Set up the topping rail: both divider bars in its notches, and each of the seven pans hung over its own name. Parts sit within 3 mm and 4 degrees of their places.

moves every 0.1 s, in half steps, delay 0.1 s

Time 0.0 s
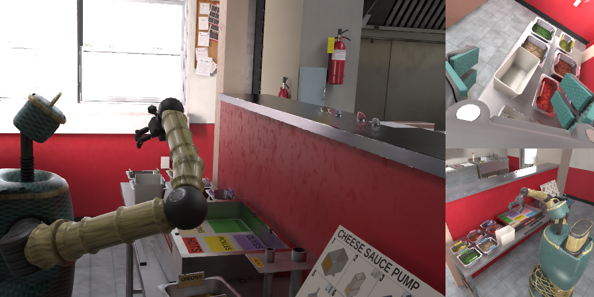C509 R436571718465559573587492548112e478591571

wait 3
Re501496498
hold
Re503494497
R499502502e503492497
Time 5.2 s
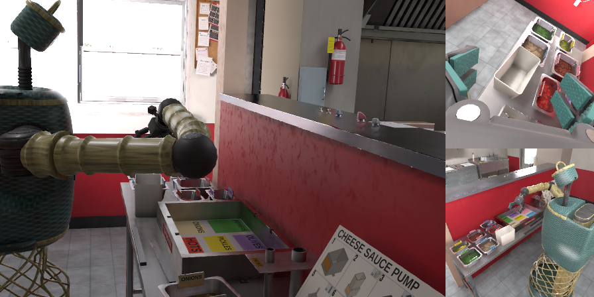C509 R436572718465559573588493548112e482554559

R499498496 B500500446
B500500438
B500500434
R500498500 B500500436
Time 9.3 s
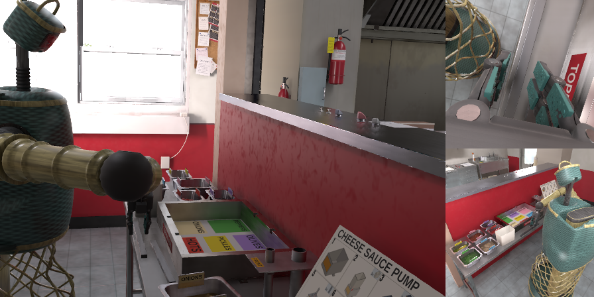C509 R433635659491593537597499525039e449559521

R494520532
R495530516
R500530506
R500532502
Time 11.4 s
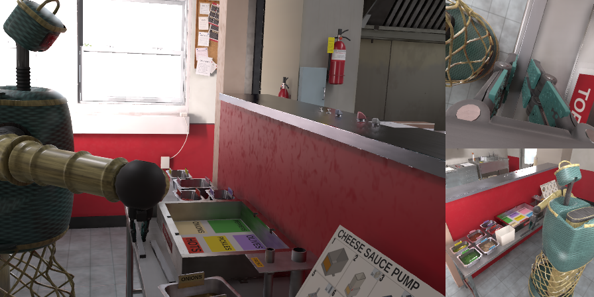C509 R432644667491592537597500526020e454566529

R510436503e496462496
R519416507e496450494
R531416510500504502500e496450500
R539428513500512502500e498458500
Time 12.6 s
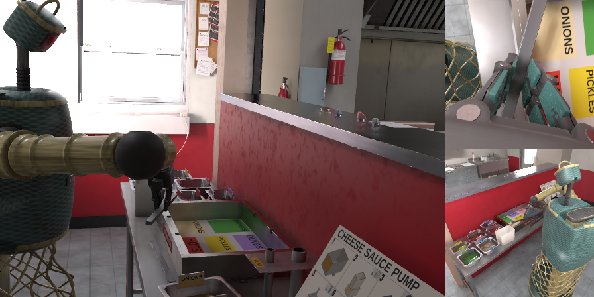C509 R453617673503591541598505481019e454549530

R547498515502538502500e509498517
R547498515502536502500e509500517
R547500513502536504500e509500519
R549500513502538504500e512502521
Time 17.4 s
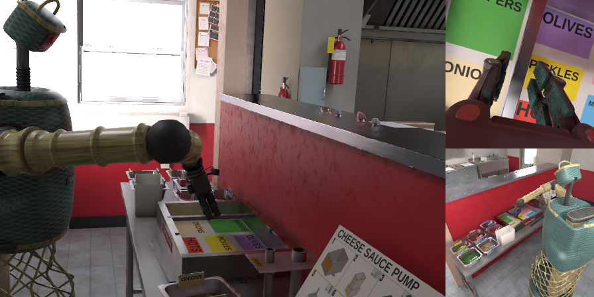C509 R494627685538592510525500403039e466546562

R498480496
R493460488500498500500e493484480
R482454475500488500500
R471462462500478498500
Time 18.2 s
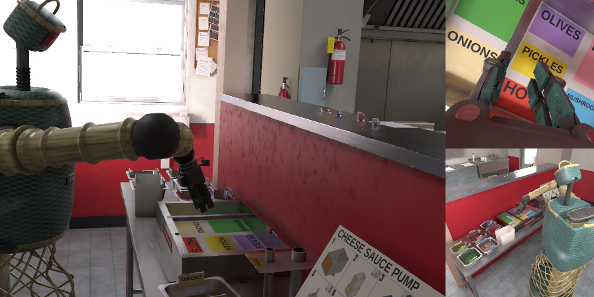C509 R486617674536591518547499412039e460541547

R469500456498464496500
R469500456498464496500
R467500456498464498500e465506436
R467500456498464498500e464508438
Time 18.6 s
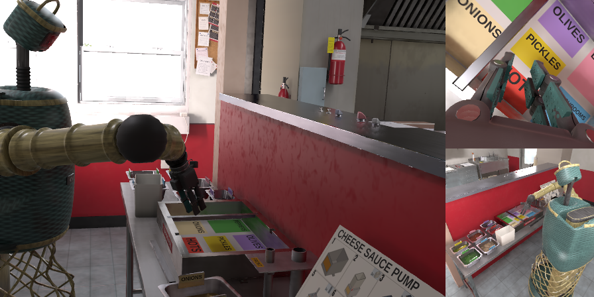C509 R479617664533591526569496428029e454540533

R469500456498464498500e462504441
R469500458498466498500e462502441
R467500458498466498500e462508447
R469500458498464498500
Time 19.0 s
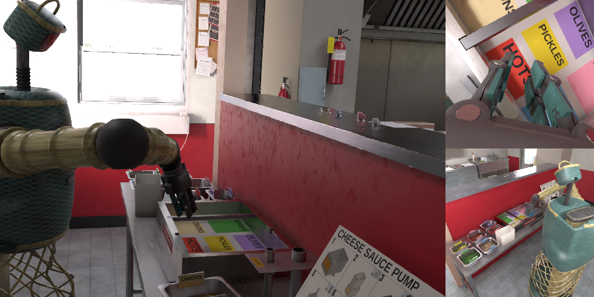C509 R472617654527590533586493449029e446541520

R469500456498464498500
R469498456498464498500
R467500456496464498500
R469500456498464498500
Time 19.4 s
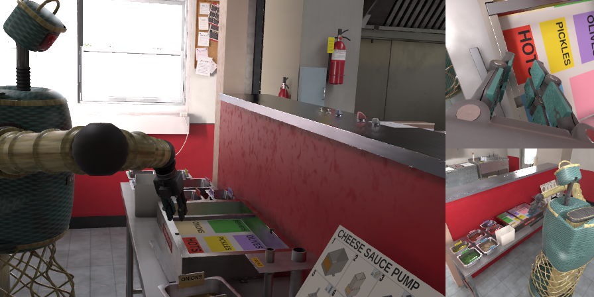C509 R465617645519591538596490474029e436542508

R467500456498464498500
R467502456498464496500
R469508460498464496500e459520461
R471516462498464498500
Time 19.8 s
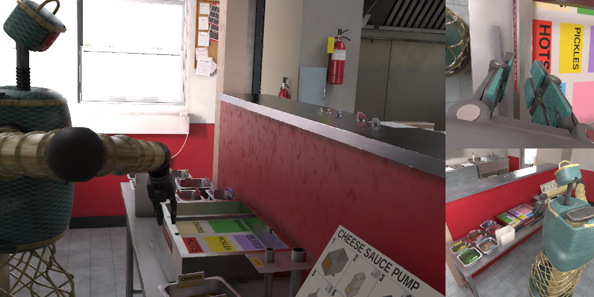C509 R458618635511591540599487501029e426544498

R476530466498464498500
R480542471498466498500
R487554483496476498500
R493556492498486500500
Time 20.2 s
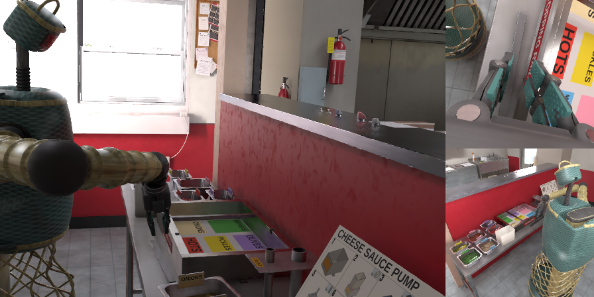C509 R453625628503591541596486526029e420549491

R498546498500492500500
R498530500
R500512502
R500504502
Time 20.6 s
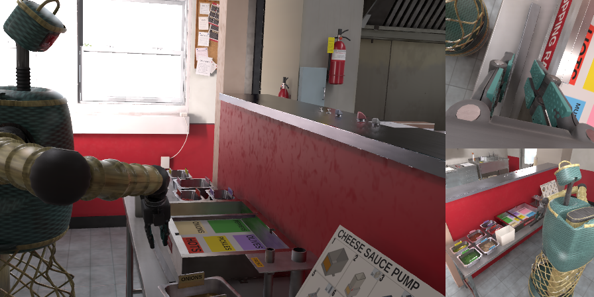C509 R453633628501591541594486531029e420554491

hold
hold
R495500512500500498500e508506505
R490498523500500494500
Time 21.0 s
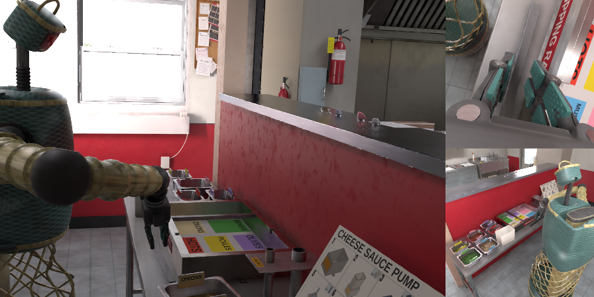C509 R453634628501591541594485530029e421554492

R490498525
R493498519500502496500
R497500510
hold
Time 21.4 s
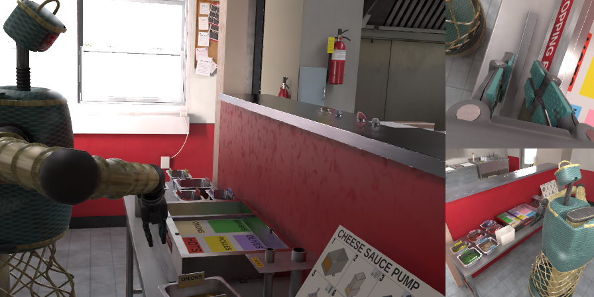C509 R451634632504591540594482530029e424554494

hold
R503500490500498502500
R509502479500498504500
R510502477500500506500
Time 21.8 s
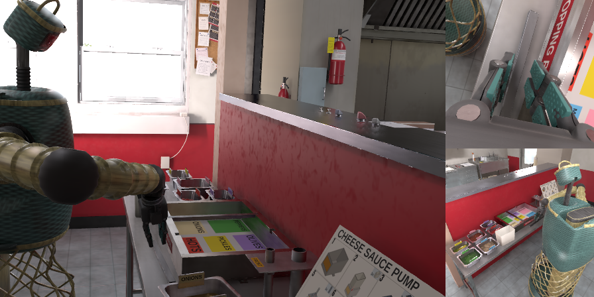C509 R451634631503591541594483530029e424554494

R509500483
R503500492
R500500498
hold
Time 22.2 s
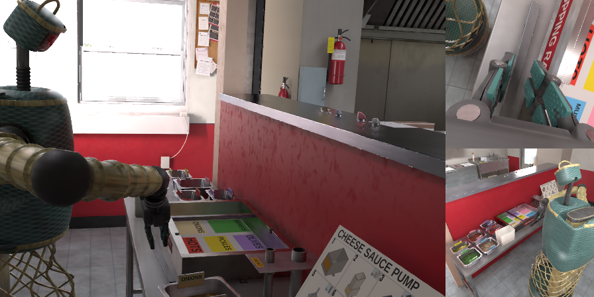C509 R453634628501591541594485530029e421554492

hold
R502516502
R504534502
R504540502
R504534502498500500500e511520507
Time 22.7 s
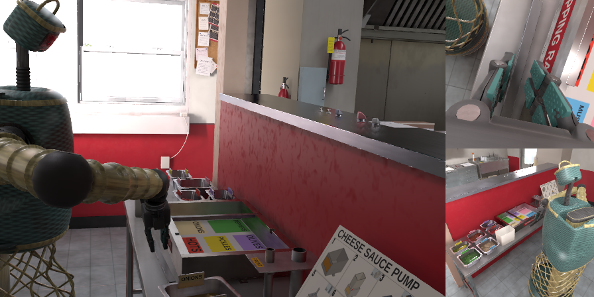C509 R453638628501591541594485530029e422556492

R504526502
R504518502500500502500
R500510500499500508500
R496506500495500514500
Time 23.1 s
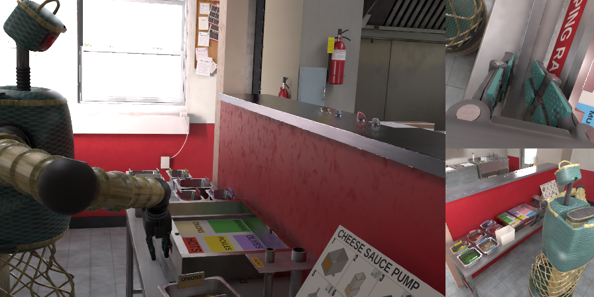C509 R454644628500592540594486530029e423559493

R498506502493500517500
R498504502495500516500
R498502500497500510500
R498502500
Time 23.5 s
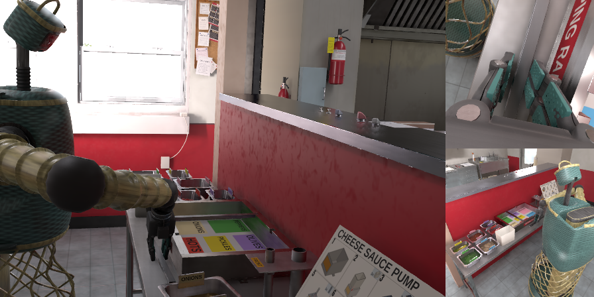C509 R454644628490593537595498531029e427558496

hold
R498502502500500500471
hold
hold
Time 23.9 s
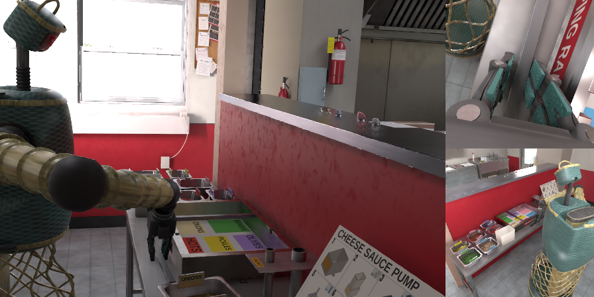C509 R454644628489593536595499531028e427558497

hold
hold
hold
R500486500
R500466502
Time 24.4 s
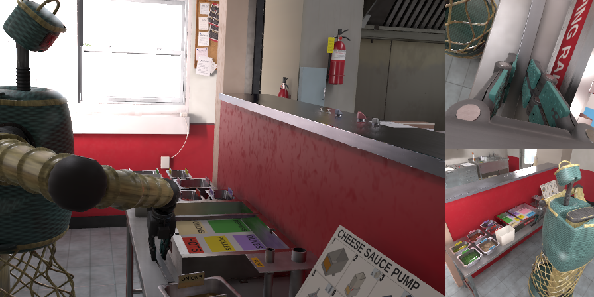C509 R454644628489593536595500531019e427558497

R504438502
R508418503500500500500
R514412505500504502500e492466497
R519420507500508502500e494470498
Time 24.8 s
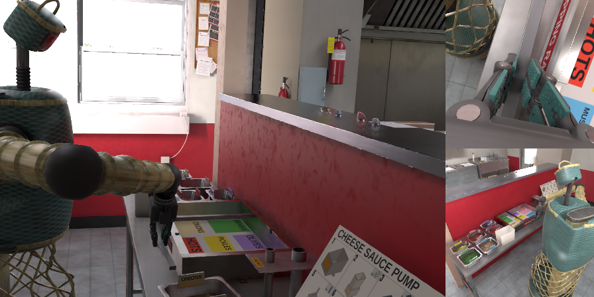C509 R455630629489593536595500530019e426552496

R523436506500518502500
R525450508502530502500
R531462508502536504500
R535470508502536504500
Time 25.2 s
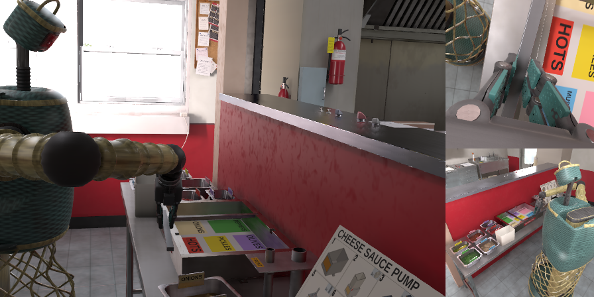C509 R460617630493592539599501514019e424546496

R539478509502536504500
R543486511500536504500
R543494513500536504500
R545498513502536502500
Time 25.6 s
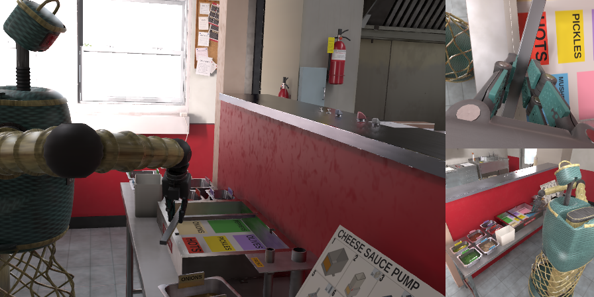C509 R468614632501591541599505487019e425542497

R545500511502536502500
R543498511500536504500
R545498513500536504500e519496519
R547498511502536502500e518494521
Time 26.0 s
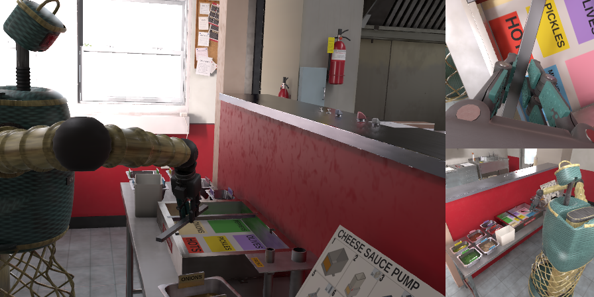C509 R478614635509591540591508460019e429539501

R543500511502536502500e518490521
R543498511502536504500
R545498511500536504500
R545500511500536504500
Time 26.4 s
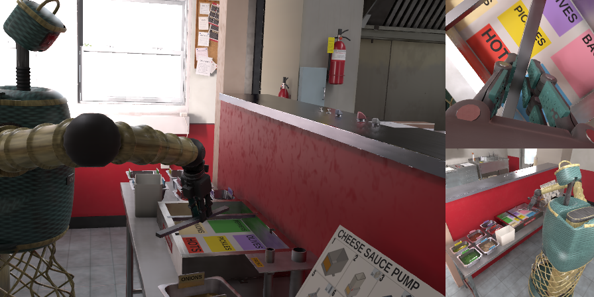C509 R488614637517591538577512437019e433537505

R543500511502536504500
R543500511502536502500
R545500511500536502500
R545502511500534504500
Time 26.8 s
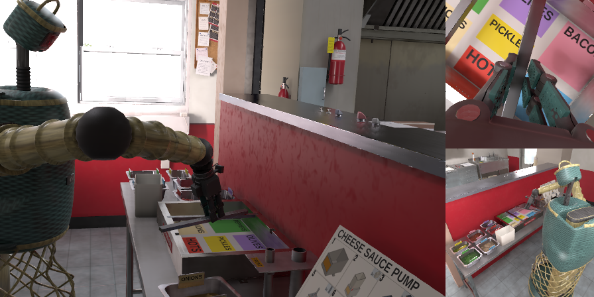C509 R498614639525591533557514419019e437535511

R543506511502534504500
R543508509502536504500
R545512509500532502500e526506534
R545516511500524502500e526510532
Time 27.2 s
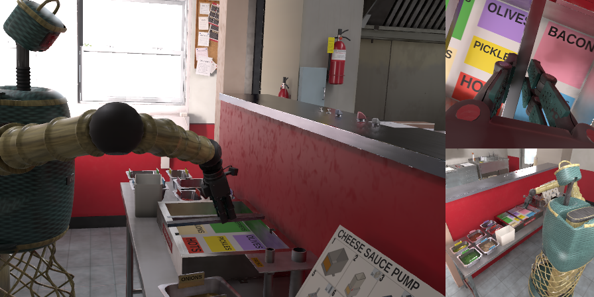C509 R508616641530591527533517407019e442533518

R531520510500514502500
R516518505
R506510502
hold
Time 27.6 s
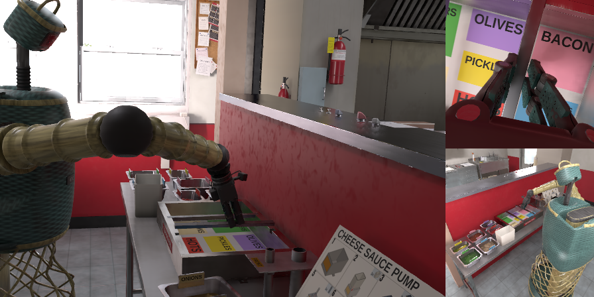C509 R514620643531592524524517405019e447535524

hold
hold
R498498500
hold
R498498500
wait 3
